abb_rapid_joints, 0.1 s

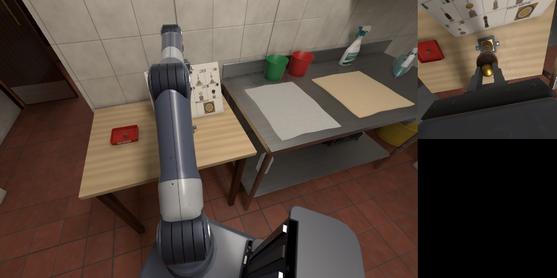R joints 62 56 29 0 95 166, 355 -550 280, 0 0 -100, -74 -67 0, 25. Torso joints 522. Camera -32 78 745, 23 -62 -75, -93 -35 0
MoveAbsJ [61.9,56.0,29.0,0.1,94.9,166.2], vmax, fine, tool0;
g_MoveTo 24.7;
Set_torso [521.7];

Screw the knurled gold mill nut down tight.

MoveAbsJ [61.9,56.1,28.8,0.1,95.1,166.7], vmax, fine, tool0;
g_MoveTo 0.0;
